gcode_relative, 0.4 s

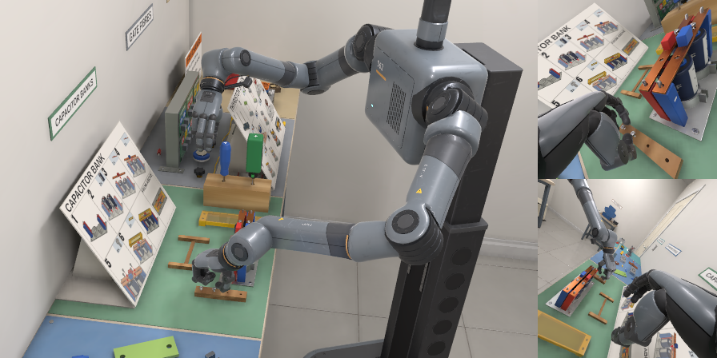R 528 -190 244, 9 19 -98, 42 88 21, 59, tips 17 9 124, 27 84 125, 6 84 125, -13 40 66. L 572 131 33, 2 -4 -100, -64 77 -4, 5, tips 17 -31 107, 25 -62 109, 6 -44 75, -13 -40 66. Base. Camera 799 1281 1056, -25 -82 -52, -97 25 6

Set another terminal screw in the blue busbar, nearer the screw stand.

T1 G91 G1 X0.0 Y0.0 Z0.0 A0.0 B0.0 C0.0 S58.9
T2 G91 G1 X-0.2 Y0.6 Z-11.1 A0.0 B0.0 C0.0 S5.1
